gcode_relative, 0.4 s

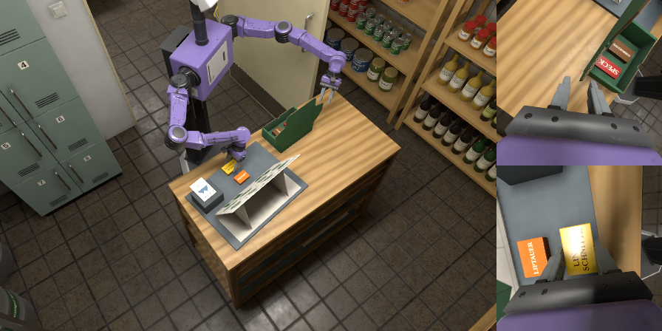R 386 -353 894, -13 -39 -91, -94 33 0, 53. L 686 138 1063, 2 -50 -87, -100 -5 0, 34. Base. Camera 980 -1237 2583, -26 46 -85, 89 46 -2

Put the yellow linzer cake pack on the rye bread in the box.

T1 G91 G1 X2.8 Y4.6 Z36.0 A0.1 B0.2 C1.3 S51.4
